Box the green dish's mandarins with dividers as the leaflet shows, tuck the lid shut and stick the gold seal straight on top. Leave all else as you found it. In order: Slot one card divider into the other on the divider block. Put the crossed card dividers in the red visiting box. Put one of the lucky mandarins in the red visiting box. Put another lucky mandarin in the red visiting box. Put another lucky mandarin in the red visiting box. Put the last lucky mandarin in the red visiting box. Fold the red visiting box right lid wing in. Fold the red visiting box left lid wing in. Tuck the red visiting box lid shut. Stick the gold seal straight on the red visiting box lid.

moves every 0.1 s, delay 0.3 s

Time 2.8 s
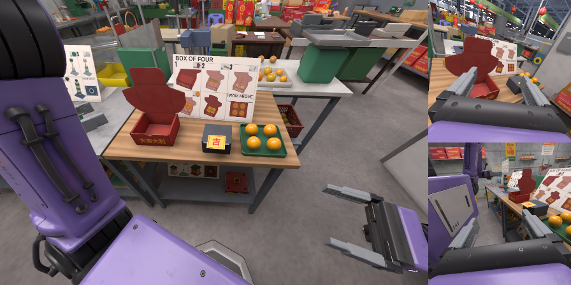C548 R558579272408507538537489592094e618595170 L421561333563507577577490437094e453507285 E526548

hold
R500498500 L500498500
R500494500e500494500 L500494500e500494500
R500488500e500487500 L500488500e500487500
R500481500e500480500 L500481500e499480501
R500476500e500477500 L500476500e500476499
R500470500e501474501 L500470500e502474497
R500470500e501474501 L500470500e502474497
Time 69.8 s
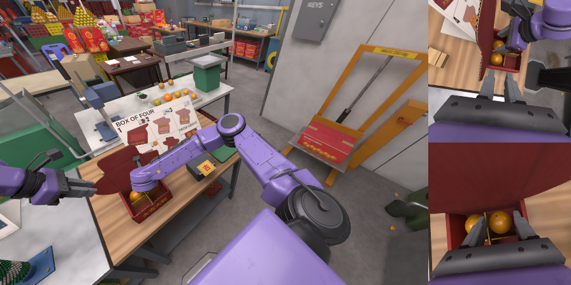C547 R422655332463585538572500569059e517579338 L399614305535587534570500428024e378563203 E462546

R536472525503502503500
R546484536504502504500
R550490539503502503513
R550493540502503502500
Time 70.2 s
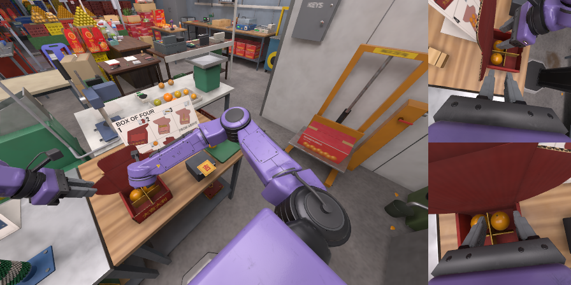C546 R427643334462584539572500569059e526571342 L399614305535587534570500428024e379563203 E462546

R550494539502503502500
R549496539
R550497539501502501500
R550500539500502500500
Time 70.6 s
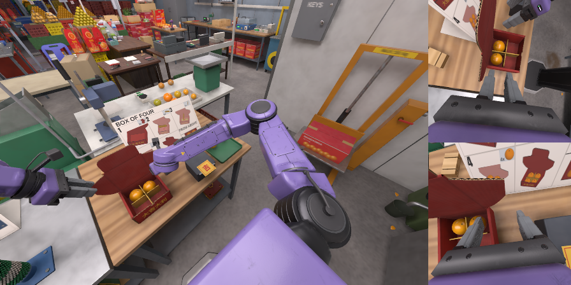C547 R444639348460581543574501567072e547570344 L399614305535587534570500428024e378563203 E462546

R549501539500503500500
R548503539499502499500
R548504540499502498500
R548506540498502498500
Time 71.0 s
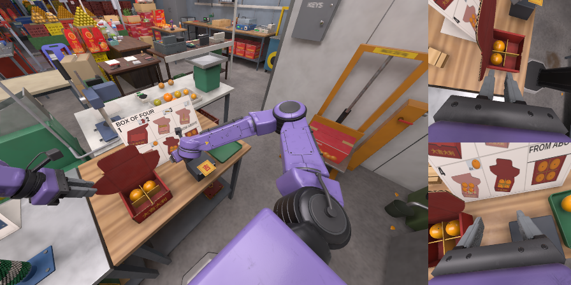C547 R463638362460580545576501565072e567571341 L399614305535587534570500428024e378563203 E462546

R548508540498502497500
R547511541497501497500
R546514541496501496500
R544517541495501496500
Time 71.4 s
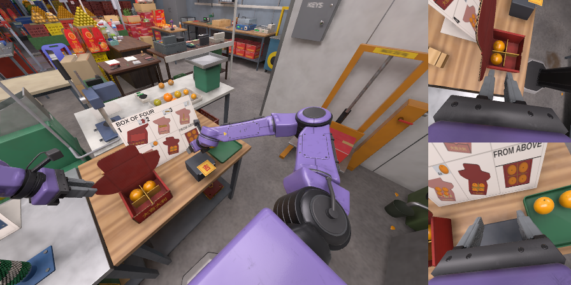C547 R480640377462581545577501564072e582573335 L399614305535587534570500428024e378563203 E462546

R540518538495501495500
R527513526
R513506512
hold
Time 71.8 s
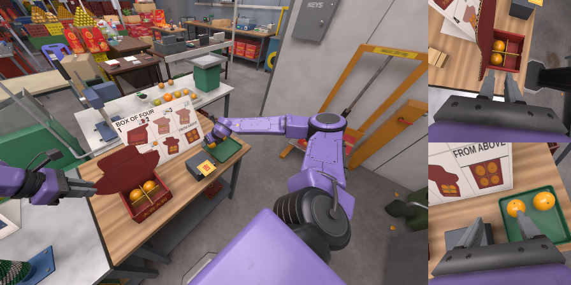C547 R497645392466585541578501563072e587575332 L399614305535587534570500428024e378563203 E462546

hold
hold
R494514506e491504507
R490527512e481506513
